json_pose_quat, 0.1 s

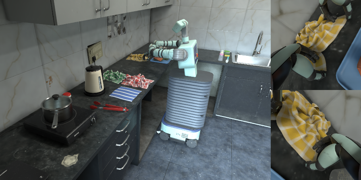R 587 -370 833, 0 0 -100, 100 1 0, 37, tips 13 15 105, 18 64 105, 3 64 105. L 567 -213 834, 0 0 -100, -94 34 0, 34, tips 13 -16 105, 18 -63 105, 3 -63 105. Base. Camera -186 2037 1597, 33 -83 -45, -93 -38 2
{"right": {"position": [0.587, -0.370, 0.833], "rotation": [0.000, -0.703, -0.711, 0.000], "gripper": 0.037, "thumb": [0.013, 0.015, 0.105], "index": [0.018, 0.064, 0.105], "middle": [0.003, 0.064, 0.105]}, "left": {"position": [0.567, -0.213, 0.834], "rotation": [0.000, -0.575, 0.818, 0.001], "gripper": 0.034, "thumb": [0.013, -0.016, 0.105], "index": [0.018, -0.063, 0.105], "middle": [0.003, -0.063, 0.105]}, "base": [0.000, 0.000, 0.000]}

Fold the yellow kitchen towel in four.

{"right": {"position": [0.587, -0.369, 0.832], "rotation": [0.000, -0.703, -0.711, 0.001], "thumb": [0.013, 0.014, 0.104], "index": [0.018, 0.065, 0.106], "middle": [0.003, 0.065, 0.105]}, "left": {"position": [0.566, -0.214, 0.831], "middle": [0.003, -0.062, 0.105]}}
